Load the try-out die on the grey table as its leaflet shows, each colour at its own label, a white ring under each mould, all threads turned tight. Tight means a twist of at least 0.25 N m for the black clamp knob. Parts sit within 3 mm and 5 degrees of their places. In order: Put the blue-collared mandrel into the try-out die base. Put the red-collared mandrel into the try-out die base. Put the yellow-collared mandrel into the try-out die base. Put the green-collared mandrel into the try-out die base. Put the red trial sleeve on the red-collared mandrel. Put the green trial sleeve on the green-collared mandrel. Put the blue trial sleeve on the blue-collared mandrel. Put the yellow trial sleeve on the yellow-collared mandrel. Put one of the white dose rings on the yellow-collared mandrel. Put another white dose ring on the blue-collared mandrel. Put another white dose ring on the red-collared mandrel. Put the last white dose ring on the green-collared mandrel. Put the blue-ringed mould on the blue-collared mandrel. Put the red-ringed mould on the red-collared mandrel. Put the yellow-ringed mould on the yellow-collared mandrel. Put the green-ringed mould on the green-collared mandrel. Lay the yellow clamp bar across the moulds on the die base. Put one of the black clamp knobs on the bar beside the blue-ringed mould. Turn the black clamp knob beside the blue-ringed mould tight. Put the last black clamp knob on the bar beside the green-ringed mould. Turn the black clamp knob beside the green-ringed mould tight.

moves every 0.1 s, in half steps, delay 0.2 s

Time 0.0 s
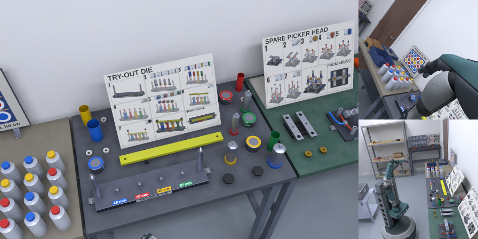C550 R485704315458588524429452552096t515488623i521606624m504606625e561753271

hold
R500496500
R500490500e500490500
R500480500e504478498
R500468500e504466498
R500460500e500460500
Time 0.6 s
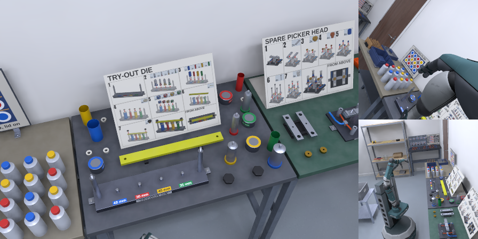C550 R485703315458588524429452552096t515488623i521606624m504606625e560753271

R500452500e493456505
R500448500e485456509
R500454500e491458505
R500458500e499460502
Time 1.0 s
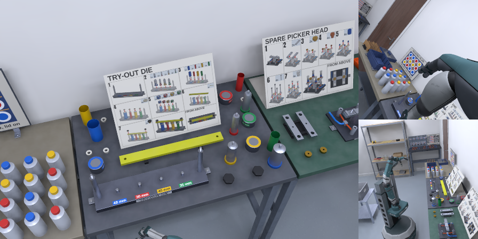C550 R485693315458588524429452552096t515488623i521606624m504606625e560744271

R501460498e501460498
R500458500e499460502
R500460500e501460498
R500460500e501460498
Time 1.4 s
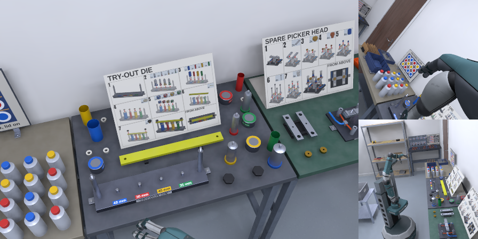C550 R485683315458588524429452552096t515488623i521606624m504606625e559735272

R500462500e504460498
R500460500e501460498
R500458500e499458502
R500458500e499458502
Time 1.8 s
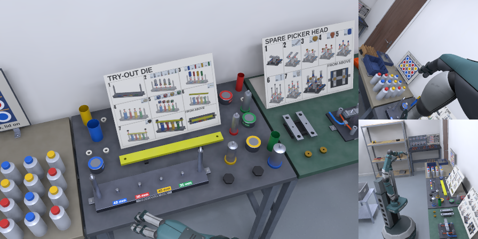C550 R485675315458588524429452552096t515488623i521606624m504606625e559726272

R500458500e500460500
R500460500e501460498
R500460500e501460498
R500460500e501460498
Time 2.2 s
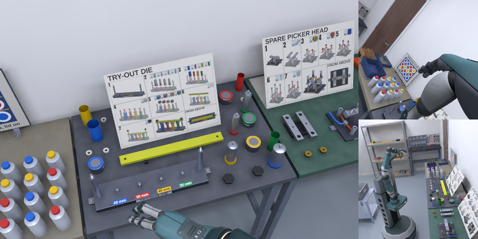C550 R485666315458588524429452552096t515488623i521606624m504606625e558717272

R500460500e501460498
R500460500e501460498
R500464500e505460497
R500470500e513462490
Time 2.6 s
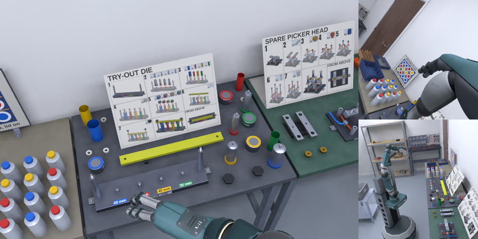C550 R485656315458588524429452552096t515488623i521606624m504606625e559708272

R503478500e516472490
R503490500e507486495
hold
hold
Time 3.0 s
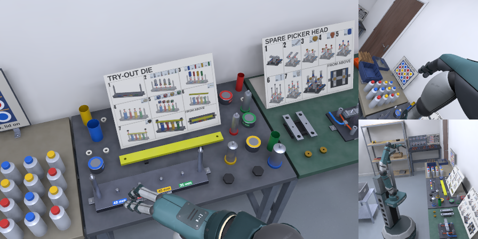C550 R486651315458588524429452552096t515488623i521606624m504606625e561700271

R500498500
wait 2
R500496500
R500488500e500488500
R500478500e501476498
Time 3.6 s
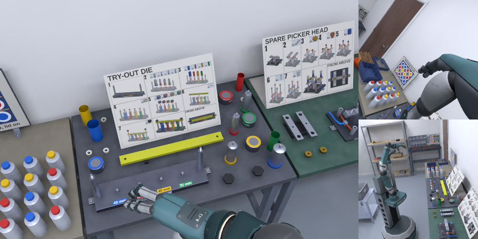C550 R485651315458588524429452552096t515488623i521606624m504606625e561700271

R500466500e501466498
R500458500e499460502
R500450500e491456505
R500450500e488456508
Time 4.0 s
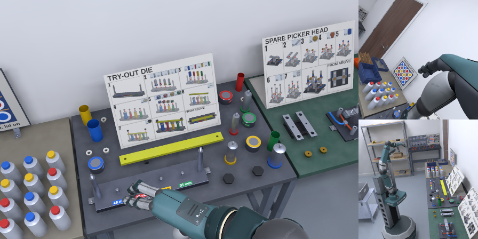C550 R485646315458588524429452552096t515488623i521606624m504606625e560695271

R500454500e491458505
R500460500e500460500
R500462500e501460498
R500458500e500460500
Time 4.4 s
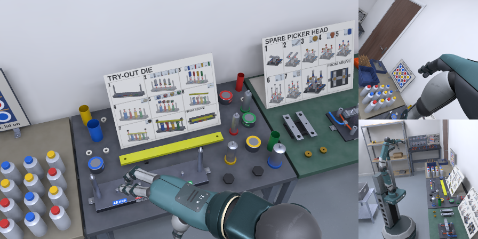C550 R485636315458588524429452552096t515488623i521606624m504606625e558685272

R500456500e499458502
R500460500e504460498
R500460500e501460498
R500458500e499460502
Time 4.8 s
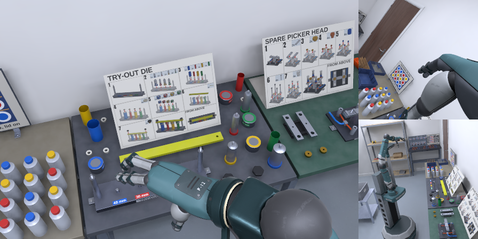C550 R485626315458588524429452552096t515488623i521606624m504606625e558676272

R500460500e501460498
R500462500e504460498
R503460500e501460498
R500460500e501460498
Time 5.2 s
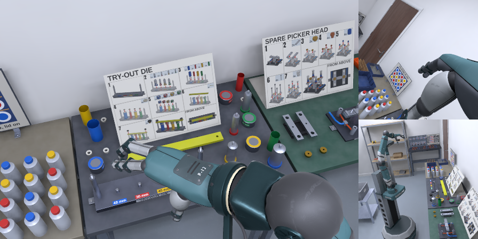C550 R485617315458588524429452552096t515488623i521606624m504606625e559667272

R500460500e500460500
R500460500e500460500
R500460500e500460500
R500460500e501460498
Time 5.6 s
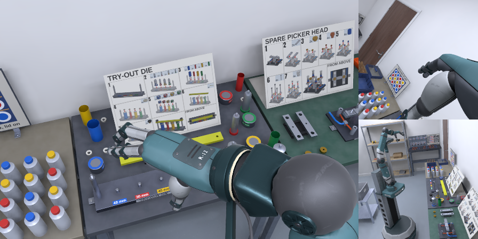C550 R485608315458588524429452552096t515488623i521606624m504606625e559658272

R500462500e505460497
R501468498e515462491
R501480498e513472490
R502490501e505488497
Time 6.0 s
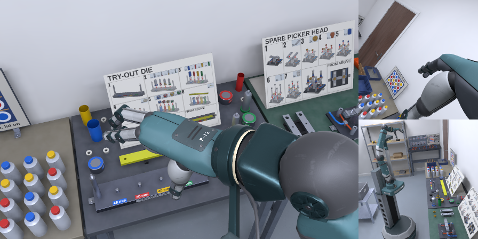C550 R485599315458588524429452552096t515488623i521606624m504606625e559649272

hold
hold
hold
R492502514500502500500t500502501i500498501m500498500
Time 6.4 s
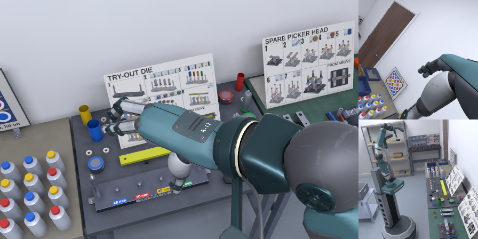C550 R485597315458588524429452552096t515488623i521606624m504606625e561646270

R480506532500506500500t500512501i500488501m500488500
R468512556500510500500t500511501m500488500
R462516577500514500500t500513500i500488500m500488500
R466522591500518500500t500511500i500490500m500488500
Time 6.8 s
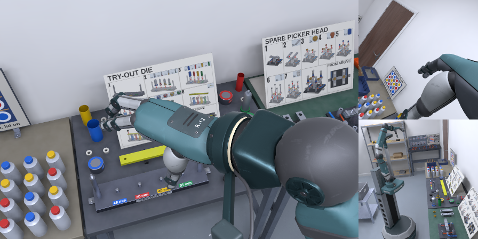C550 R483597318459588525430452553094t515492624i521601626m504602625e559645271

R473530599500518500500t500505500i500497500m500498500
R486542598502520501500t501518500i500488500m500493500
R498552596500520500500t500506500i500497500m500498500
R512560588495520496500t501518498i500489499m500492499
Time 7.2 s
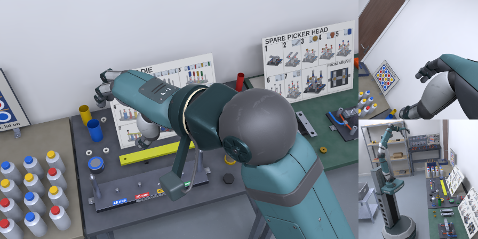C550 R476602334462588528436453560067t515506624i521587626m504588625e553644275

R520568585491522495500t499494500i500503500m500499500
R528574581491522495500
R536576577491520495500
R540574575492520497500
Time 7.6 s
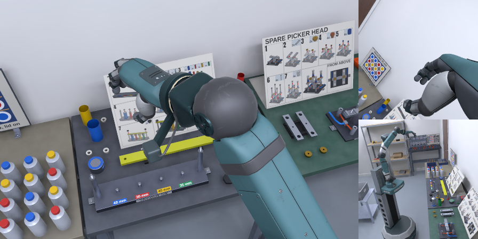C550 R476616357469590530446457572046t516520624i521579625m504583625e551644274

R540574575492520497500
R544576573492520497500
R550574573492520497500
R553572568493520499500
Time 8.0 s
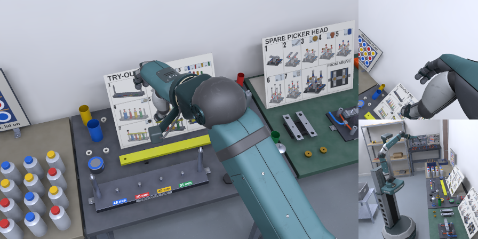C550 R483632373475593529457463582060t515510625i521584626m504584625e551644274

R556572567493520499500
R559572567491520498500
R560572566491520498500
R564572564493520499500
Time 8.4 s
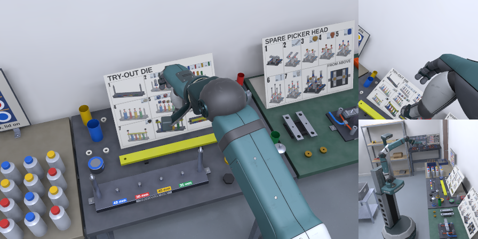C550 R493648388480595526470469590060t515509625i521584626m504585625e549644275

R568572559493520499500
R569570557493520499500
R572570557493520499500
R575568554494520501500
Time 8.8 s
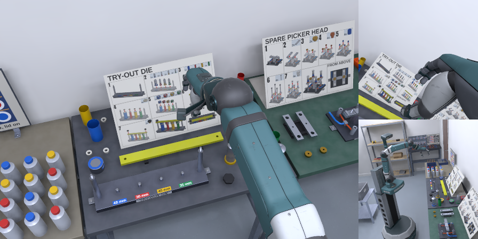C550 R505664401484596522484475595060t515509625i521584626m504585625e546644281

R576568550494520501500
R578568546492520501500
R582568545492520501500
R583566543494520501500
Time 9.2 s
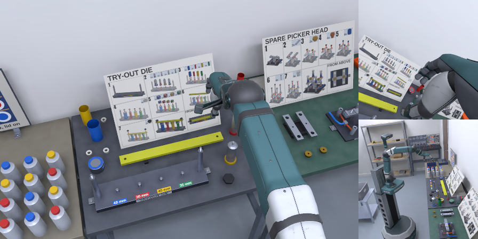C550 R518678412486597520496480598060t515509625i521584626m504585625e545644288

R584566539494520501500
R585564537493520502500
R587564535493520502500
R589564532496520502500
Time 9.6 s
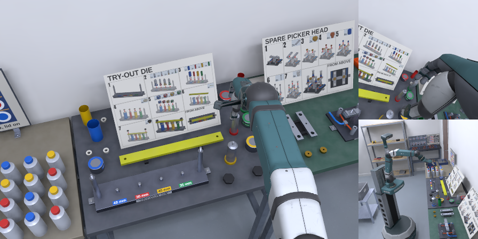C550 R537695423487598515513487598060t515509625i521584626m504585625e546646298

R590564528495518503500
R591564524493520502500
R591564521492520504500
R588566518493520505500
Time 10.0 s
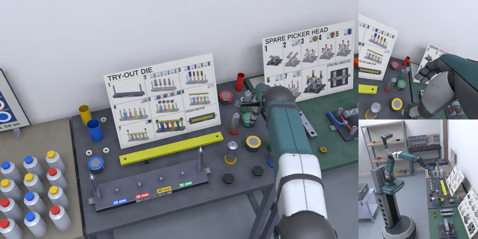C550 R555709430487598512528492596060t515509625i521584626m504585625e549649308

R583568515493518505500
R574578510496516502500
R565588508499512502500
R548592504500508500500
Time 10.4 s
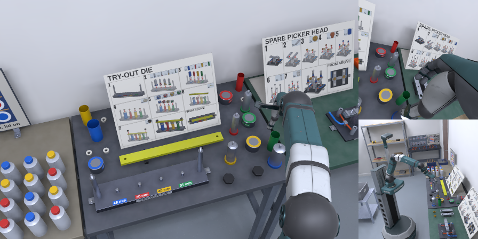C550 R573724435485599508542499591060t515509625i521584626m504585625e555654318

R533588500501504498500
R518568499501502498500
R508548499
R503524500
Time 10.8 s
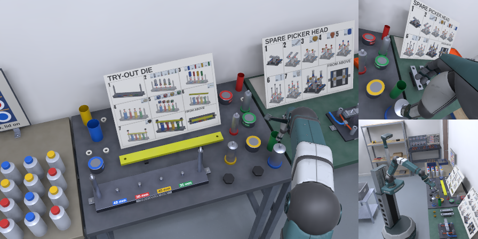C550 R583743436485598508547500588060t515509625i521584626m504585625e559659326

hold
hold
hold
R501512496
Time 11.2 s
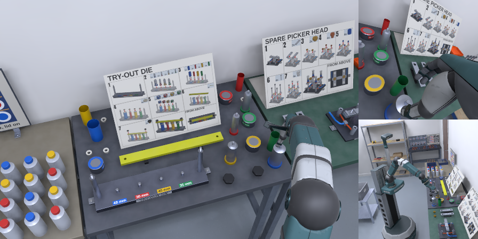C550 R584750436485598508548500588060t515509625i521584626m504585625e560660328

R502526491
R503538490
R502548491500502500500
R501552496
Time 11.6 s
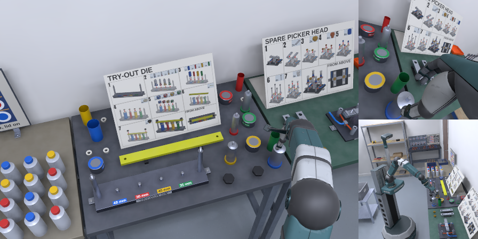C550 R585754435485599508548500588060t515509625i521584626m504585625e560661329

R500550497
R501542498t501504500i500498500m500498500
R500530500t501502500
R500516500t501505500i500497500m500498500
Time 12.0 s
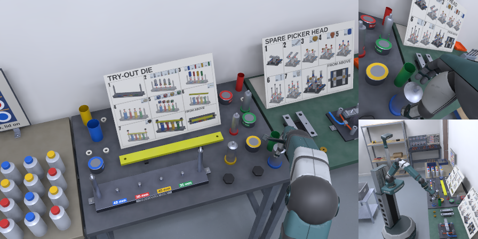C550 R585765434485598508549500587060t515510625i521584626m504584625e562664332

Rt500499500i500500499
Rt500499500i500499500
Rt500505500i500494500m500494500
Rt500511500i500488500m500488500
Rt500511500i500488500m500488500
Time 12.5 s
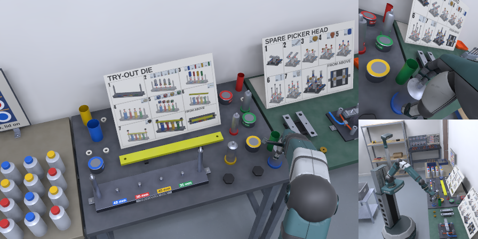C550 R585768434485598508549500587055t515512625i521582625m504582625e562665334

Rt500500499i500500499m500501500
Rt500502499i500500499m500503499
Rt501509498i500496499m500501499
R500498500t501512498i500493499m500497499
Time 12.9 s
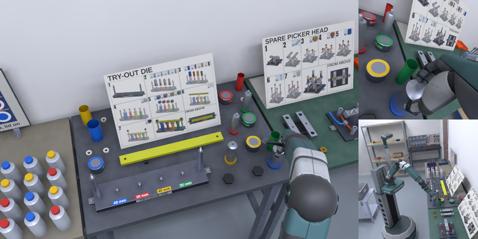C550 R585768434485598508549500587040t515519625i521574626m504574626e562665334

R497484500t501510498
R488468499500498500500t501513498i499490499m500494499
R465452493500494500500t501512498
R440446486500490500500i499490498
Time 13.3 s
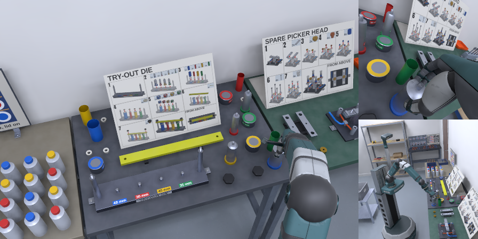C550 R585767434485598508549500587038t515521624i522574625m504575625e562665333

R419454477500486500500t501513498
R406468471500484500500
R401480467500484500500
R399488463500482500500
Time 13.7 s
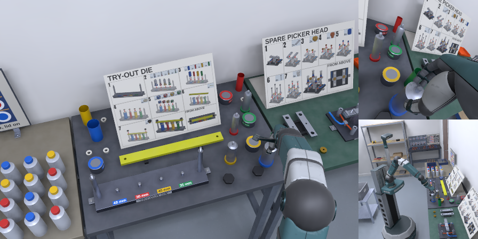C550 R573757431484599507542500591038t515521624i521573625m504574625e557659326

R400492459500482500500
R401492455499482502500
R403492449499482502500
R405490446500482500500
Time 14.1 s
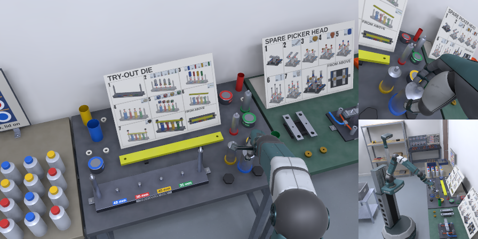C550 R552755422484599506530499596038t515521624i521573625m504574625e550653318

R408490442500480500500
R410492436499480502500
R411490435499480502500
R410490436499478502500
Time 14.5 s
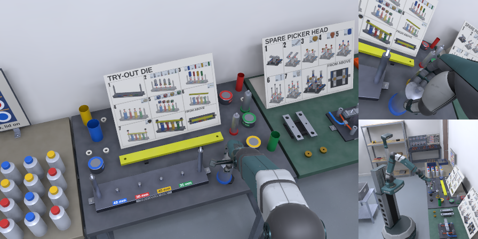C550 R532753410483599503515499599038t515521624i521573625m504574625e545649309

R408490440499478502500
R404490444499476502500
R398490455499474502500
R394490470499476502500
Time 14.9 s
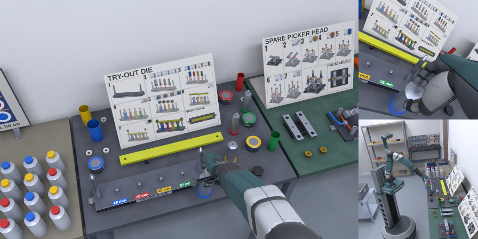C550 R514752396483599500500500600038t515521624i521573625m504574625e542646299

R389490489499476502500
R388490503499478502500
R390492517499480502500
R391492528502482501500
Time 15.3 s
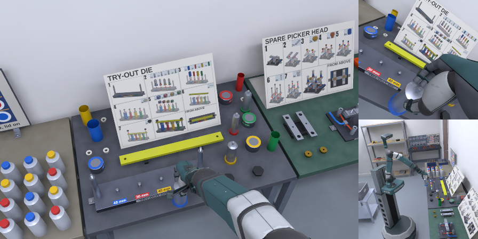C550 R493750389483599497481500598038t515521624i521573625m504574625e539646298

R393492535502484501500
R396494535500486503500
R396496532500488503500
R395500529500488503500
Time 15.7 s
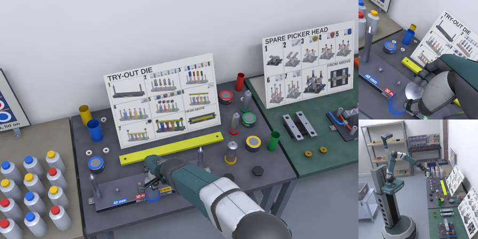C550 R473749393484599495469500595037t515521624i521573625m504574625e530650308

R401510526502488501500
R414520519502490501500
R443524511502494501500
R469524504
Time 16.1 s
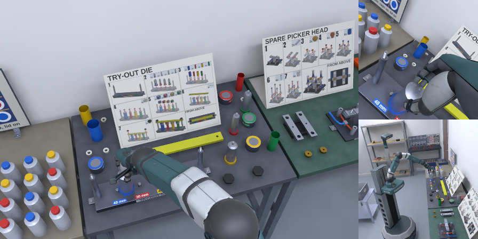C550 R448750401485599492459501591037t515521624i521573625m504574625e518658317

R489514501
R497504500502500501500
hold
hold
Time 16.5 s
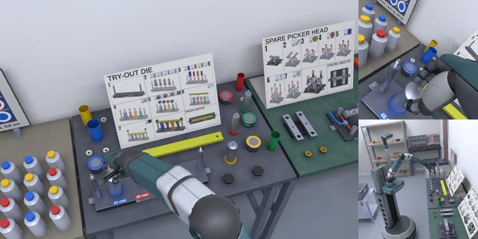C550 R440755402485598492456500590037t515521624i521573625m504574625e513663321

R500500503501498498500
R500500503501496496500
R500502503501496496500t500514497
R502504504501496496500
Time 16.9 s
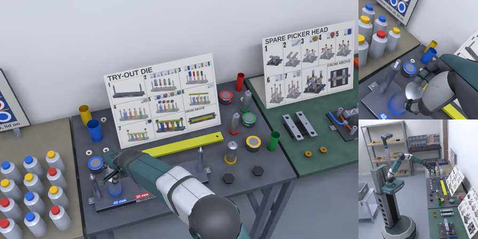C550 R439755402484599493456500590037t515521624i521573625m504574625e513663321

R502510504501496496500
R500518503
R500526500
R501530498
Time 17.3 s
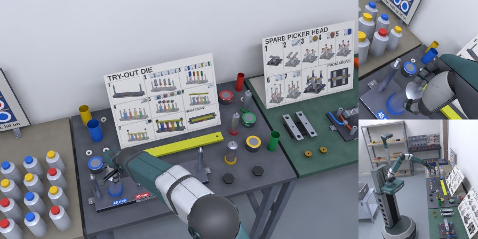C550 R440755403488599493453501588037t516521624i521573625m504573625e512664322

R503522500
hold
R501512498
hold
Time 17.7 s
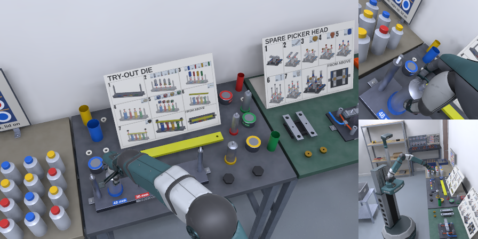C550 R439758403488599493452500588037t516521624i521573625m504573625e512665323

hold
R503504500
R503498500
hold
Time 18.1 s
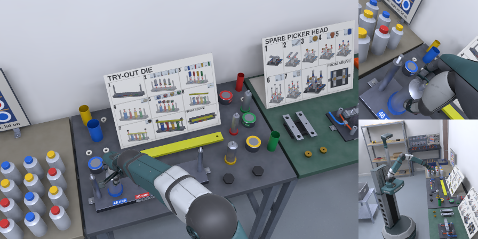C550 R439759403488599493452500588037t516521624i521573625m504573625e511665323

hold
R501500498501498498500
R500500500502496497500
R500500500502494497500
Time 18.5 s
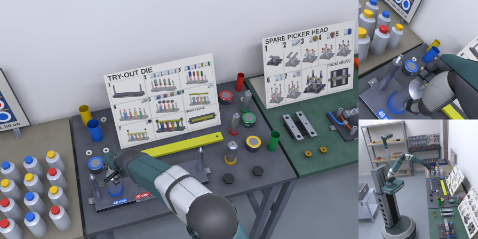C550 R440758403489599493452501588037t515521624i521573625m504573625e512664323

R500502500
R500502500501496498500
R500502500502494497500
R500504500504492495500t499514497
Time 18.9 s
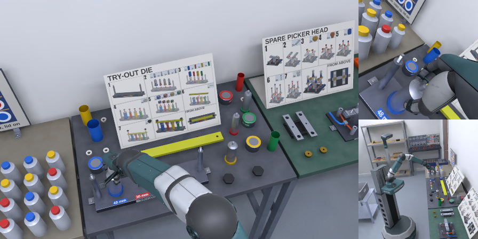C550 R440758403490599494449500586037t515521624i521573625m504573625e512665323

R500506500504492495500
R501510498
R501518498
R500526500
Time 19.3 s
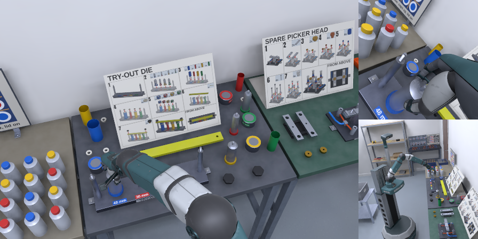C550 R440758403493600496445500583037t515521624i521573625m504573625e511665323

R500530500
R500522500
hold
hold
